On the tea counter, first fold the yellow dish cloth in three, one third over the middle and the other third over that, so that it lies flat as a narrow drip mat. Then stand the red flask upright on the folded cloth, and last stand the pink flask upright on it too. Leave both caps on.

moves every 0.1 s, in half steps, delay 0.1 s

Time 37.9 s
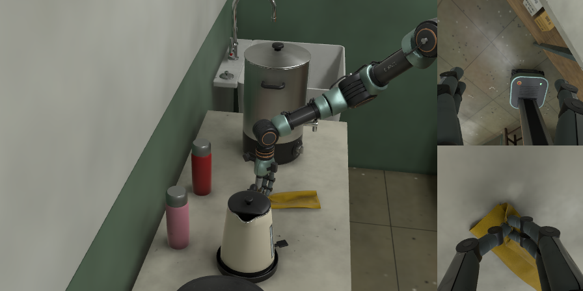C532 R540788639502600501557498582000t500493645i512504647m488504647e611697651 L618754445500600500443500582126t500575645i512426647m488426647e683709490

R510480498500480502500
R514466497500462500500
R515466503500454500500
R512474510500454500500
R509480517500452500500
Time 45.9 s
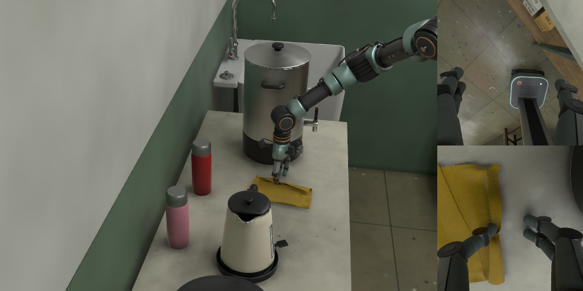C532 R556789665501600502540498592037t500472645i512527646m488527646e620684670 L618754445500600500443500582126t500575645i512426647m488426647e683708490

R507484507517500493500
R506486511517500493500
R507490513515500495500
R507494515513500495500
R509500515509500496500
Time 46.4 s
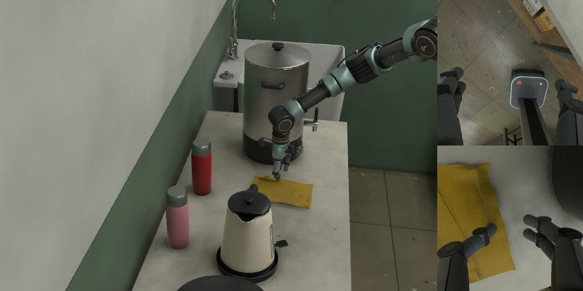C532 R557786668507598516539482590037t500472645i512527646m488527646e619685669 L619754445500600500443500582126t500575645i512426647m488426647e683708490

R509504513507500496500
R505502507
hold
hold
hold
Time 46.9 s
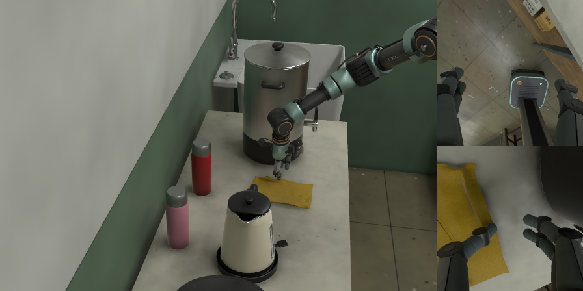C532 R558787671509597521539477589037t500472645i512527646m488527646e619687668 L619754445500600500443500582126t500575645i512426647m488426647e683708490

R504494501 L504494499
R504480501e500482500 L502480500e500482500
R502462500e500466498 L502464500e498464500
R502450500e498456500 L502452500e498454498
R504450499e498454502 L504450499e498456498
R504452499e500456500 L504452499e498458498
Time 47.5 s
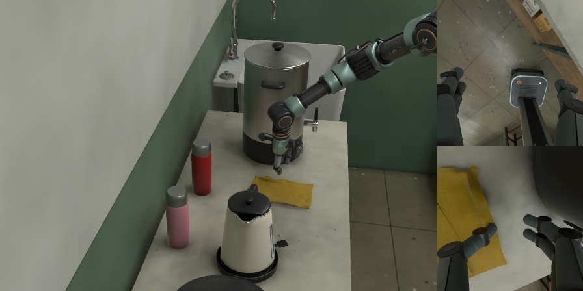C532 R558779671509597521539477589037t500472645i512527646m488527646e619677669 L619746445500600500443500582126t500575645i512426647m488426647e683700490

R502464500e500468492 L502466500e500458500
R502482500e500484490 L502484500e500474500
hold
hold
hold
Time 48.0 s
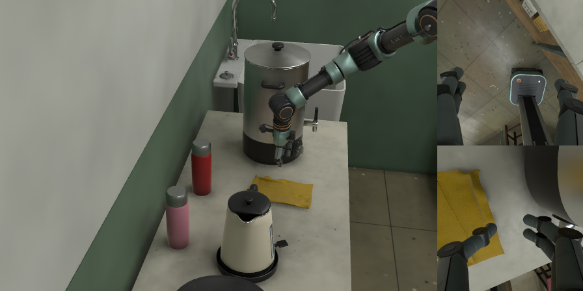C532 R558774671509597521539477589037t500472645i512527646m488527646e619673668 L619740445500600500443500582126t500575645i512426647m488426647e683695490

hold
R526504485494512503500
R547514470491524508500
R556518464489528508500
R556518464487528509500
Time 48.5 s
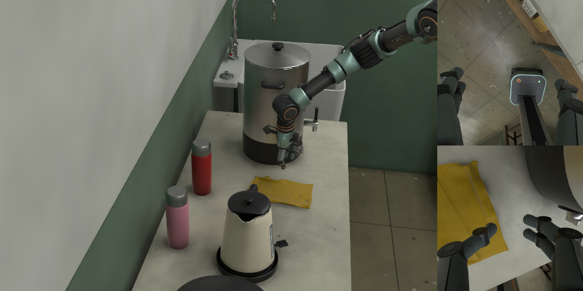C532 R563775668509598517547481586037t500472645i512527646m488527646e622672670 L618740445500600500443500582126t500575645i512426647m488426647e683695490

R556518463487530509500
R554518463487528509500
R554518463487528509500 L502498500
R551516468489528508500
R533510479493518505500
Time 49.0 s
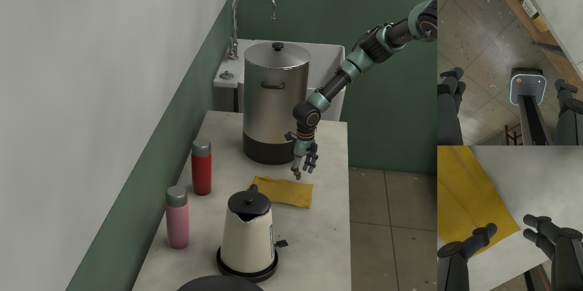C532 R578782657503600503571496570037t500472645i512527646m488527646e632669676 L618740445500600500443500582126t500575645i512426647m488426647e683695490

R513502493
R504498499
hold
R502500500
R504514499500506500500
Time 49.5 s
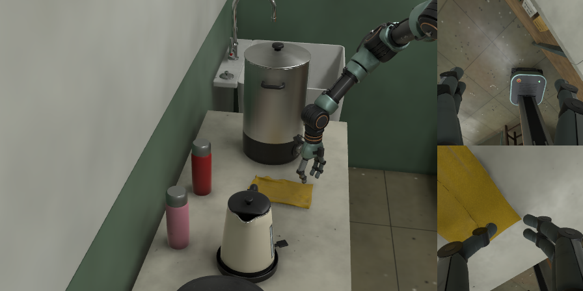C532 R581783655501600501575498567037t500472645i512527646m488527646e633669676 L618740445500600500443500582126t500575645i512426647m488426647e683695490

R504526497500514500500
R503528495500514500500
R502522498500508500500
R502518500500506500500
R502514500
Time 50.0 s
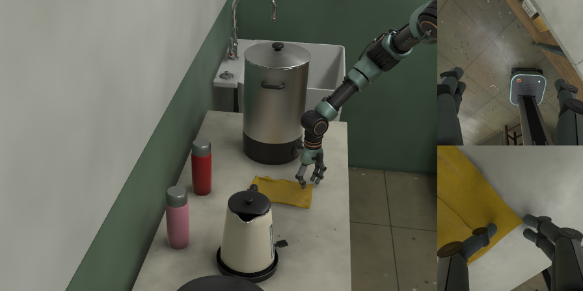C532 R581789655502600501580498560037t500472645i512527646m488527646e635675672 L619740445500600500443500582126t500575645i512426647m488426647e683695490

R502508500502502502500
R504504501
hold
hold
R502504500500500498500t500503501i500496500m500496500
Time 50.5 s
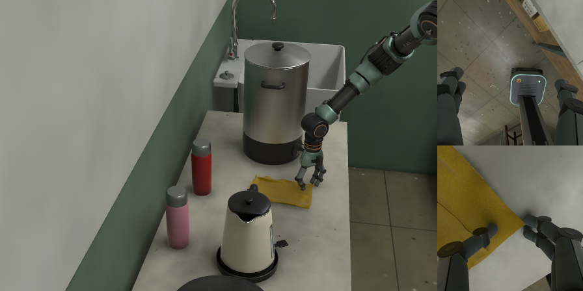C532 R581790654501600501581499559036t500473645i512527646m488527646e636677670 L619740445500600500443500582126t500575645i512426647m488426647e683695490

R500504498
R500504498t500504500i500496500
R500504498t500504500i500496500m500496500
Ri500496500m500496500
R500504498t500503501i500496500m500496500
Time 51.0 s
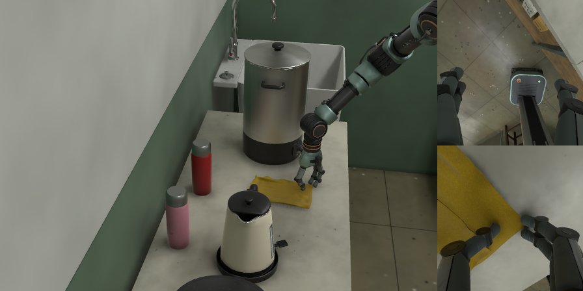C532 R579790654501600501581499559027t500478645i512522646m488522646e635678670 L619740445500600500443500582126t500575645i512426647m488426647e683695490

R500504498t500503501i500496500m500496500
R500504498t500503501i500496500m500496500
R500504498t500503500i500496500m500496500
R500504498t500503500i500496500m500496500
R500504498t500503501i500496500m500496500
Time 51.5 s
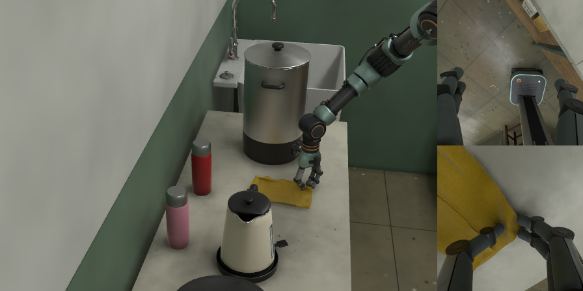C532 R578790653501600501581498559016t500484645i512517646m488517646e635679669 L619740445500600500443500582126t500575645i512426647m488426647e683695490

Ri500496500m500496500
R502502500t500503501i500496500m500496500
Rt500503501i500496500m500496500
Rt500504500i500496500m500496500
Rt500504500i500496500m500496500
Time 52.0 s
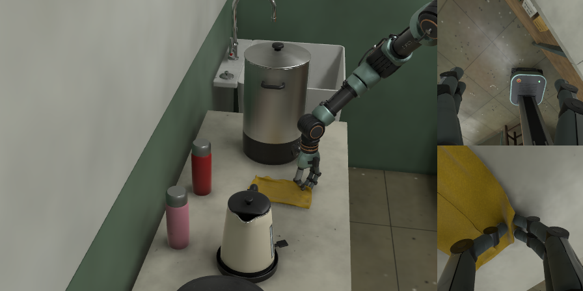C532 R577790652501600501581499559007t500488645i512512646m488512646e634679668 L619740445500600500443500582126t500575645i512426647m488426647e683695490

Rt500504500i500496500m500496500
R505504503t500504500i500496500m500496500
Ri500495500m500496500
Rt500504500i500495500m500495500
R505504503i500494500m500495500
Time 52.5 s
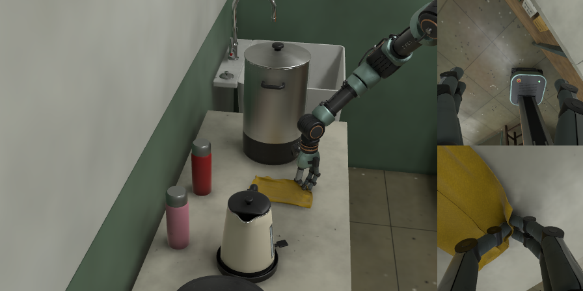C532 R578790652501600501581498559000t500492645i512508647m488508647e634679668 L619740445500600500443500582126t500575645i512426647m488426647e683695490

Rt500500499i500494500m500494500
Rt500500499i500493499m500493499
Rt500507497i500495497m500495497
R500504500t500513495i500492496m500493496
R487494496500492500500t500517493i500489494m500490494
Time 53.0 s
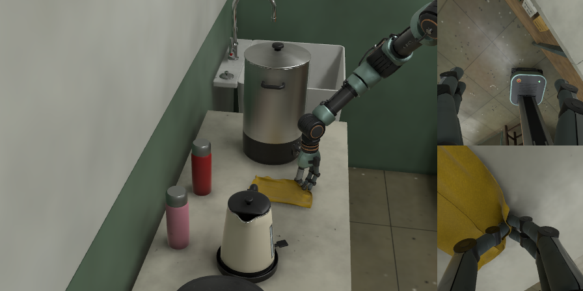C532 R578790652501600501581498559000t500490646i512505647m488505647e634679668 L619740445500600500443500582126t500575645i512426647m488426647e683695490

R476480494500484500500
R468468492500482500500
R470464492500480500500
R473470489500476500500
R478476482500474500500
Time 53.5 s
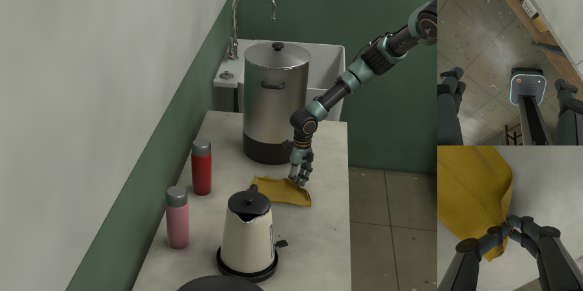C532 R570784650502600502570498572000t500492646i512505647m488505647e629677669 L618740445500600500443500582126t500575645i512426647m488426647e683695490

R481486475500470500500
R486496470500466502500
R491500467500462500500
R493500465500462500500
R493502467500462500500
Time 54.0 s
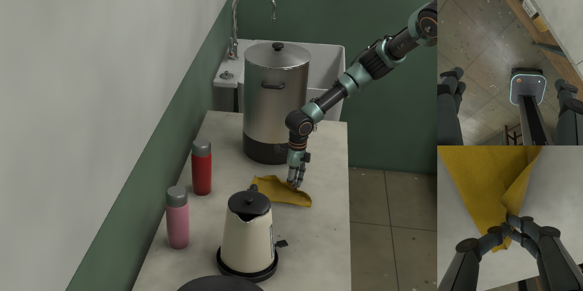C532 R566782642501600502543498590000t500492646i512505647m488505646e628681665 L618740445500600500443500582126t500575645i512426647m488426647e683695490

R495502466500462500500
R500502469500462500500
R505502475500464502500
R512502479500462502500
R517504482500462500500
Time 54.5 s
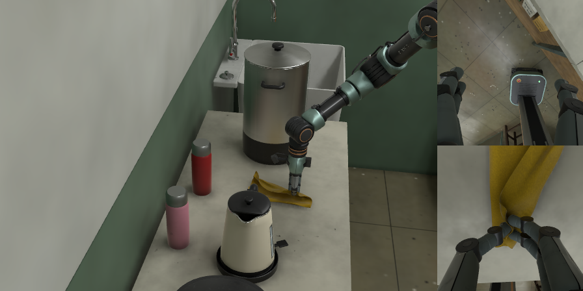C532 R565783636500600502514498599000t500492646i512505647m488504646e629685661 L618740445500600500443500582126t500575645i512426647m488426647e683695490

R519506484500462500500
R517506484500466500500
R520506490500472500500
R524506497498480500500
R530508508498490500500
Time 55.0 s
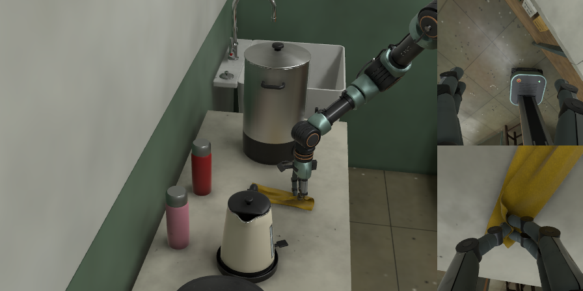C532 R570786632500600502483498598000t500492646i512505647m488504646e632687659 L619740445500600500443500582126t500575645i512426647m488426647e683695490

R529510513500496500500
R520506510
hold
hold
R502498500
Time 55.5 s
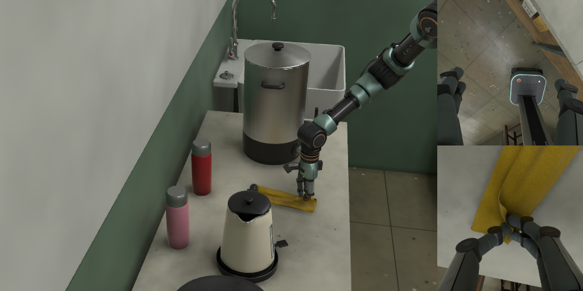C532 R574787634500600502479498598000t500492646i512505647m488504646e635686661 L619740445500600500443500582126t500575645i512426647m488426647e683695490

Ri500489495
Rt500507496i500495497m500497498
R502496500t500493499i500509499m500510500
R502494500t500482500i500520499m500520500
R502494500t500479501i500521500m500522501
R502492500t500485500
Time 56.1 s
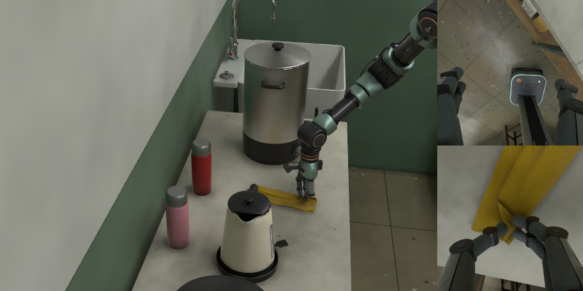C532 R574787634500600502479498598024t500479645i512519646m488519646e635686662 L619740445500600500443500582126t500575645i512426647m488426647e683695490

R502488500t500493500i500507500m500507500
R502482500
R502476500
R502472500
R504472501
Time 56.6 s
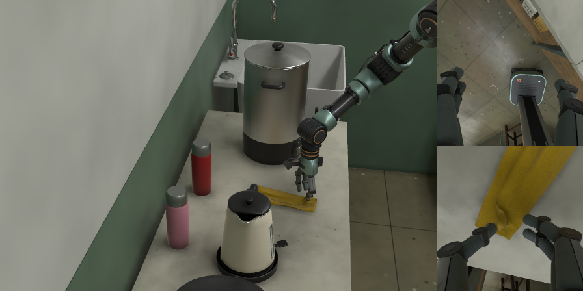C532 R574783634499600502479498598037t500472645i512526646m488526647e635683664 L619740445500600500443500582126t500575645i512426647m488426647e683695490

R504480499
hold
hold
R502514489
R504528479
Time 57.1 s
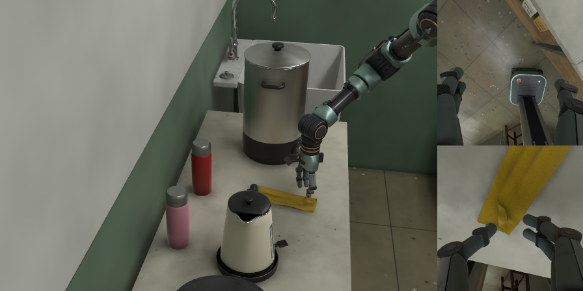C532 R574781633500600502479498598037t500472645i512526646m488526647e634682666 L619740445500600500443500582126t500575645i512426647m488426647e683695490

R506532476
R506528480
R504518481
R506508478
R507502474
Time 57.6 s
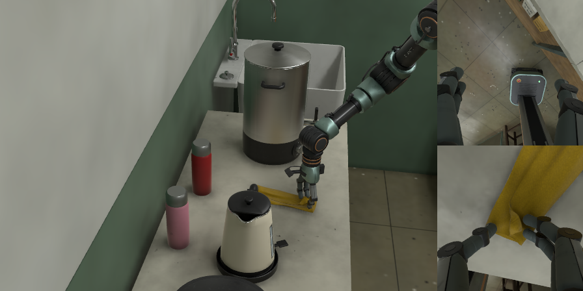C532 R575788628500600502479498598037t500472645i512526646m488526647e637688659 L619740445500600500443500582126t500575645i512426647m488426647e683695490

R507502472
R507502472
R506502476
R506506478
R505508485
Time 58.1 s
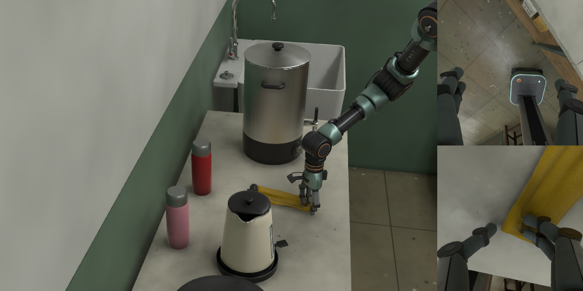C532 R576789621500600502479498598037t500472645i512526646m488526647e638692654 L619740445500600500443500582126t500575645i512426647m488426647e683695490

R504504491
R503502495
R502500498
R502496500
R502488500
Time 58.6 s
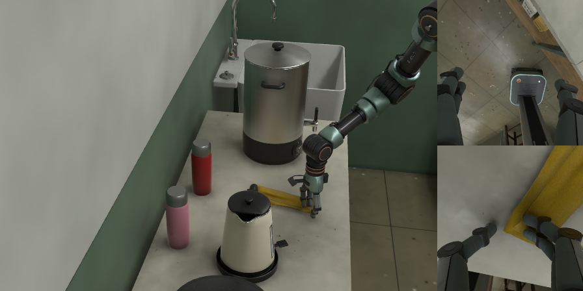C532 R577790619500600502479498598038t500472645i512527646m488527646e639694651 L619740445500600500443500582126t500575645i512426647m488426647e683695490

R501476504
R500464512
R502462518
R501474514
hold
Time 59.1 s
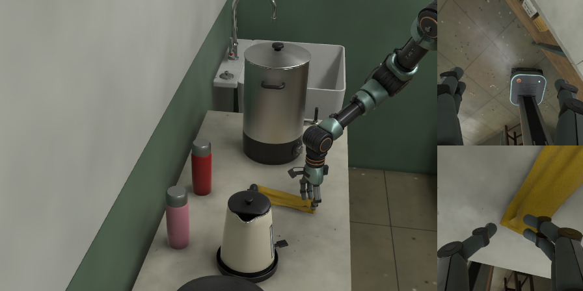C532 R576783622500600502479498598038t500472645i512527646m488527646e638689658 L619740445500600500443500582126t500575645i512426647m488426647e683695490

hold
hold
hold
R502478500t500496500i500505500m500505500
R502458500t500487500i500513500m500513500
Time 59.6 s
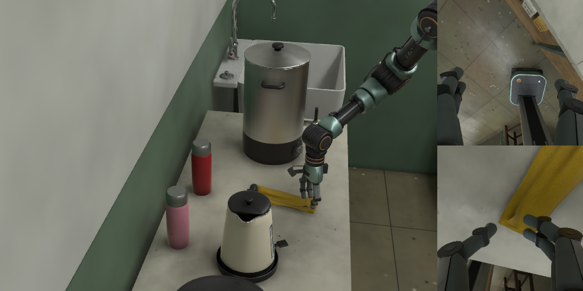C532 R576782622500600502479498598038t500472645i512527646m488527646e638689658 L619740445500600500443500582126t500575645i512426647m488426647e683695490

R496442503502494502500t500479500i500521500m500521500
R489438504505486503500t500477500i500523500m500523500
R473440505509474506500m500517500
R461450510514462509500
R451456512517454513500
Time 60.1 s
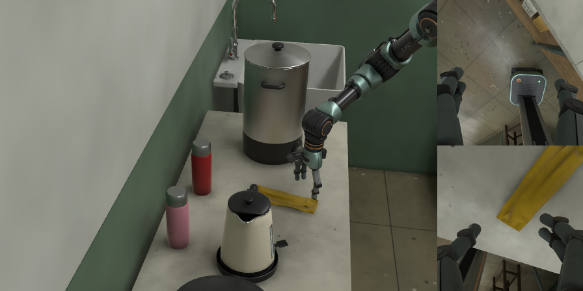C532 R572768623495600507466492594088t500447646i512552647m488552647e633682666 L619740445500600500443500582126t500575645i512426647m488426647e683695490

R447460512519448515500
R442460515521444514500
R442464515523446512500
R442464515527446511500
R442464514529444511500
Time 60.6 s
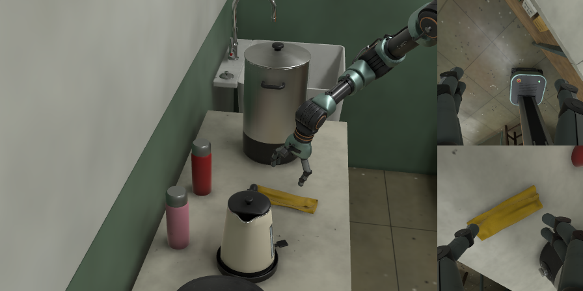C532 R556758627478596518429471564091t500445646i512553647m488554647e628679666 L619740445500600500443500582126t500575645i512426647m488426647e683695490

R442464514532446508500
R442464515534448508500
R442464515536448505500
R442464515536448505500
R442466514537450503500
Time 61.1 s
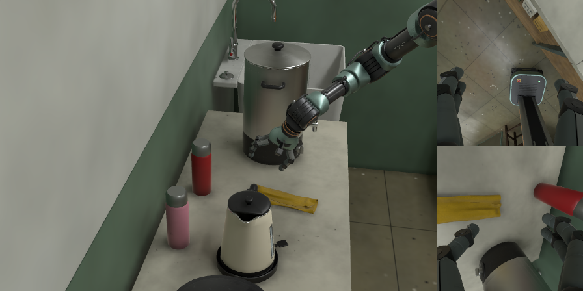C532 R537748632458585531411454506091t500445646i512553647m488554647e623681662 L619740445500600500443500582126t500575645i512426647m488426647e683695490

R442466514541452502500
R442466514543456502500
R443464513543456502500
R442464515547458499500
R444466515548460497500
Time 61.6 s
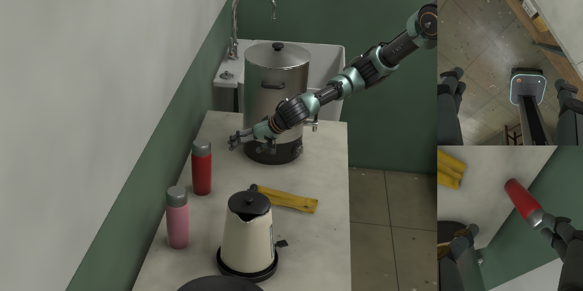C532 R520739636442570542420463452091t500445646i512553647m488554647e619685656 L619740445500600500443500582126t500575645i512426647m488426647e683695490

R442466515548460497500
R442464515548462497500
R442464515550464496500
R447468512548468497500
R469478508530480498500
